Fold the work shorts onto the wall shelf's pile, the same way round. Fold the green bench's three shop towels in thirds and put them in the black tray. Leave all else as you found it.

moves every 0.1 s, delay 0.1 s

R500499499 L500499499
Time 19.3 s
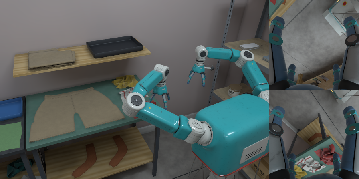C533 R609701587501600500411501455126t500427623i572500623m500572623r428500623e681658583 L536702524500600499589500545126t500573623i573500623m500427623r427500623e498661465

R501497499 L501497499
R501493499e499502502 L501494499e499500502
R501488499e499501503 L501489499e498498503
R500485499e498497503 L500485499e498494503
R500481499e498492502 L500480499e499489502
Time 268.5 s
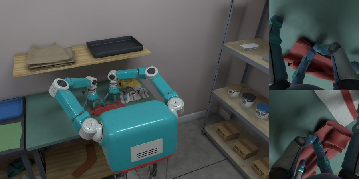C533 R463757604503599485523484404000t500496624i590500613m500503627r410500613e533696599 L426759585504599486477515596000t500508621i575500622m500495619r425500622e388681534

Rt500519487i496500503m500470480r504500502
R501498499t500511492i502500499m500481488r498500499 L500497500
R501494499t500501497i508500494m500496495r491500494 L500495500
R500491499t500488499i510500492m500514498r490500492 L500494499
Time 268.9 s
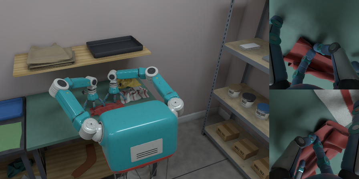C533 R463757604504599485523484404000t500496624i587500616m500504627r413500616e533696599 L426758585504599486477515596000t500508621i575500622m500495619r425500622e388681534

R500490499t500496500m500508499r494500495 L500493499
R501491499t500490500m500512498 L500492500
R501492500t500498500m500503499 L500492500
R501493499t500490500m500509499r497500497 L501492500
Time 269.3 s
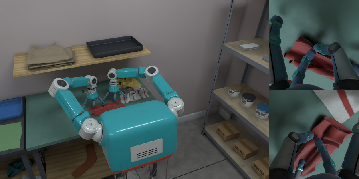C533 R463753603503599485523484404011t500488623i595500609m500512624r407500611e533694599 L425756585504599486477515596000t500508621i575500622m500495619r425500622e388680534

R501494499t500492500m500509500r497500497 L500492499
R502495500m500508500r497500497 L500492499
L500494500
L501496500
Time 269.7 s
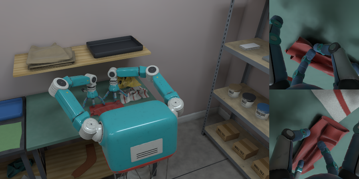C533 R464752604504599485523484404026t500480623i596500609m500520624r407500611e534694599 L425753585504599486477515596000t500508621i575500622m500495619r425500622e388679533

R500498499
hold
hold
hold
L500496499501500501500
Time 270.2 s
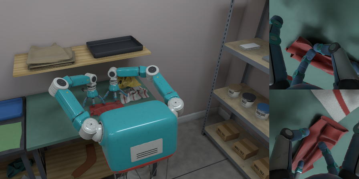C533 R464751604504599485523484404029t500479623i596500609m500521624r407500611e534694599 L426753585504599486477515596000t500508621i575500622m500495619r425500622e388679533

R501498500499500500500t500499500m500501500 L501493499503500501500
R501497500497500500500 L501490498506500501500
R501497500496500499500 L502487497507500502500
R500497500496500499500t500499500 L501485497508500502500
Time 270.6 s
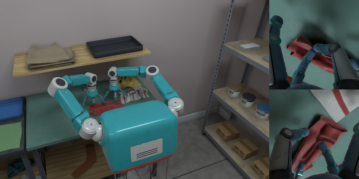C533 R464751604504598481523481405031t500478623i596500609m500522624r407500611e533695599 L426749585502600493476507597000t500508621i575500622m500495619r425500622e387676530

R500497500496500499500t500499500m500501500 L502486498508500502500
R501497500496500499500 L501486498508500502500
R501497501497500499500t500499500 L502486498507500502500
R501497500497500499500 L502486498507500502500e500489489
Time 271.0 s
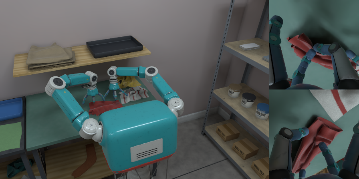C533 R464750604506597475523475406032t500477623i596500609m500523624r407500611e532696599 L426743585499600505476495597000t500508621i575500622m500495619r425500622e386672525

R500497500496500499500 L502487498508500502500
R500497500497500499500 L501489498507500501500
R500497500498500500500 L501492498504500501500
R500498500499500500500 L501495499
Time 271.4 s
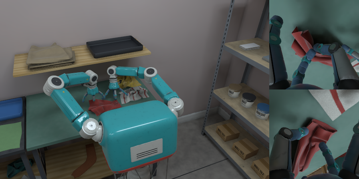C533 R464749604507595471522470407033t500477623i596500609m500523624r407500611e530697598 L427739585497599514477486596000t500508621i575500622m500495619r425500622e386669521

Re499496498
R501499499 L500498499
hold
hold
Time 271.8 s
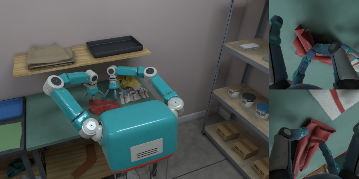C533 R464749604507595471522470407033t500477623i596500609m500523624r407500611e530696598 L427739584497599514477485596000t500508621i575500622m500495619r425500622e386668521

hold
R496498498t500501500 L500499499501500500500
R491497497499500500500m500498500
R486497496t500505498i499500501m500493497r498500498
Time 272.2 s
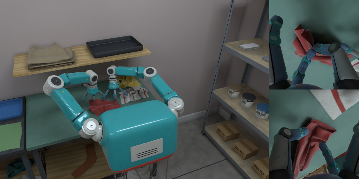C533 R462749604507595470522469407032t500477623i596500609m500523624r407500611e528697597 L427739584497599515477485596000t500508621i575500622m500495619r425500622e386668521

R483498495499500500500t500504500i500500499m500496500r497500497
R483500495499500500500t500505498i499500501m500492497r498500498
R486502496t500501501i501500499m500500501r497500497
R491508497499500499500r498500498
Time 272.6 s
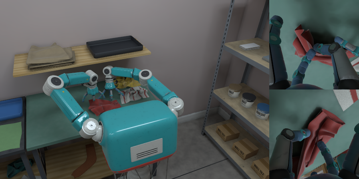C533 R455750602507595468522468408021t500482622i596500609m500516622r407500612e519700592 L427739584497599515477485596000t500508621i575500622m500495619r425500622e386668521

R496512498r498500498
R500512498500500500500r498500498
R501509499m500501500r498500498
R501505499r498500498
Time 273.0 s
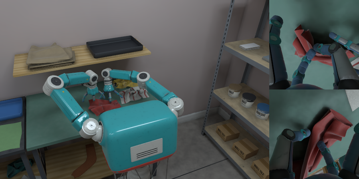C533 R454754602508594468522467408024t500481623i596500608m500518623r409500613e518703592 L427739585497599515477485596000t500508621i575500622m500495619r425500622e386668521

L500498499
hold
Rr496500497
Rt500501500r494500494
R500499499t500505498i499500501m500494498r494500495
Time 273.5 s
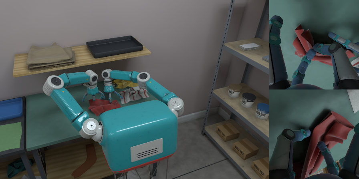C533 R454756602508594468522467408025t500481623i596500608m500519623r409500613e518703592 L427739584497599515477485596000t500508621i575500622m500495619r425500622e386668521

R501499498t500504500i499500500m500497500
R501500497t500503498i499500501m500495498
Rt500508496i496500503m500488494r501500500
R501500498t500514492i496500504m500480488r504500503
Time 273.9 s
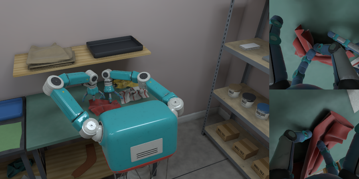C533 R455756601508594468522467408017t500485623i595500609m500516622r405500610e519703592 L427739584497599515477485596000t500508621i575500622m500495619r425500622e386668521

R501499498t500514492i495500504m500480488r505500504
R501499497t500509496i495500504m500488493r505500504
R501500497i495500504r505500504
R501500498t500508496i494500504m500489494r506500504
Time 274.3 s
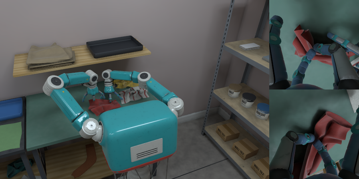C533 R455756600507594468522467408000t500493619i590500614m500505617r410500614e520703593 L427739584497599515477485596000t500508621i575500622m500495619r425500622e386668521

R501499498t500509495i494500504m500488493r506500504
R501499497t500510495m500487493r506500504
R501500497i495500503m500487492r506500503
Rt500511494i495500503m500486492r505500503
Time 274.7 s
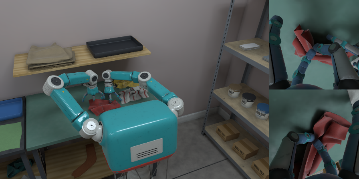C533 R455757600508594468522467408000t500493620i584500618m500505618r416500618e520703594 L427739584497599515477485596000t500508621i575500622m500495619r425500622e386668521

Rt500511493r504500502
Ri497500502m500485491r504500502
Rt500512493m500485490
Rr503500501
Ri500500499r503500501
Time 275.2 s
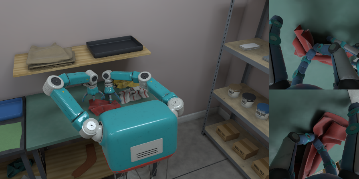C533 R455757600508594468522467408000t500493621i579500621m500505619r423500621e520703594 L427739584497599515477485596000t500508621i575500622m500495619r425500622e386668521

Ri501500499
Rt500512492i500500499
Ri497500501
R502496498502500500500 L501498498
R503493497504501501500i497500502 L501496497500501501500
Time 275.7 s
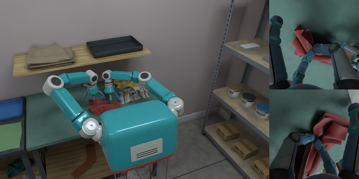C533 R455757600507594468522467408000t500493621i579500620m500505619r425500622e520703594 L427739584497599515477485596000t500508621i575500622m500495619r425500622e386668521

R504489496506502502500i498500501e512484504 L501495495501502501500e501499498
R506486495508502502500e514478504 L502494493501502501500
R508484492510503502500 L502493491501503502500
R509481491511504502500 L503492491501504502500
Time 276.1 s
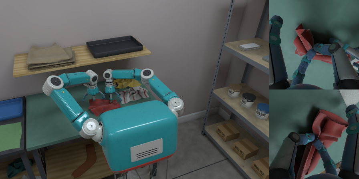C533 R457753599505597476521476405000t500493621i575500622m500505619r425500622e525697595 L427738583496599516479484596000t500508621i575500622m500495619r425500622e386668519

R509479491512504502500 L504492490502504502500
R509479490512504502500 L504491490502504502500
R511477489512503503500 L505489490501503502500
R513474488511503503500m500485490 L507487490501502502500
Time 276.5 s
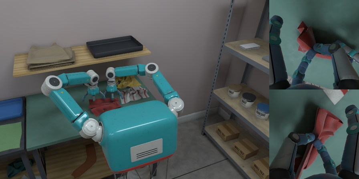C533 R460745595501600494515494401000t500493621i575500622m500505619r425500622e533686595 L428735579494598518485481597000t500508621i575500622m500495619r425500622e385666516

R514471486510503503500e518471492 L509484490502502501500
R515469485509502504500e519470490 L511481490502502501500
R516469485508502504500 L511481489501502501500
R516469485508502503500 L512481489501502501500
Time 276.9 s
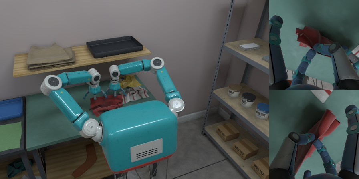C533 R467732589495599511511512401000t500493621i575500622m500505619r425500622e543670591 L433727575492597521489478597000t500508621i575500622m500495619r425500622e387662513

R516470485508502502500 L513480490502502501500
R517469486507501502500 L514477491502501501500
R519470489505500502500e521481489 L518475491502501501500
R521470492503500501500 L520473492
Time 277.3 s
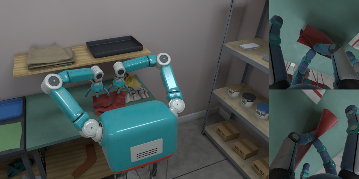C533 R474719584491597523508523403000t500493621i575500622m500505619r425500622e551661586 L438718571491597524492475597000t500508621i575500622m500495619r425500622e390657510

R522471492502500501500 L521471492501500501500e517485496
R521472493 L521472492502500501500
R519474493501500500500 L519475492
R515479494502500500500 L515479494501500500500
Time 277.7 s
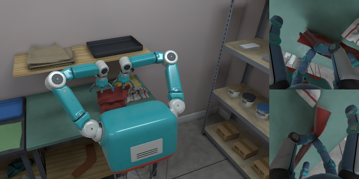C533 R482708581490596525508526404000t500493621i575500622m500505619r425500622e559658584 L446708568490596526492473596000t500508621i575500622m500495619r425500622e396653509

R511484496 L511485496
R508489498 L508489497501500501500
R504494498 L504493498e501500502
hold
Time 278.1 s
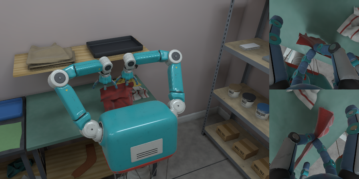C533 R487701580490596527508528404000t500493621i575500622m500505619r425500622e564655582 L452701566489595528493471596000t500508621i575500622m500496619r425500622e400650509

R500498499
hold
hold
hold
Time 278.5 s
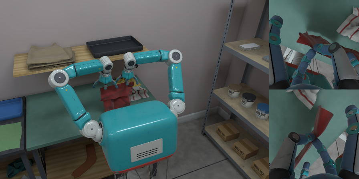C533 R487701579490596527508528404000t500493621i575500622m500505619r425500622e564655582 L452701566489595528493471596000t500508621i575500622m500496619r425500622e399650509

hold
hold
hold
hold
